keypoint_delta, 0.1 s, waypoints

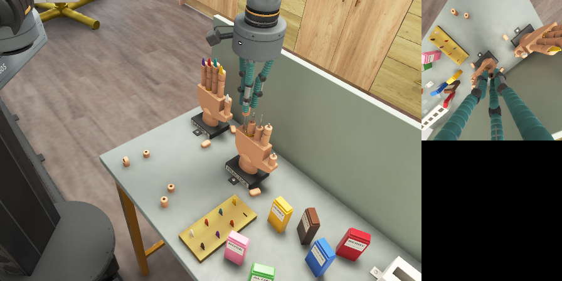R 106 461 584, 0 100 0, -65 0 76, 16. Base. Camera 682, 3 71 70, 100 -4 0

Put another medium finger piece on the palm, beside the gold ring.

R500504500496500504504500496 B500500500
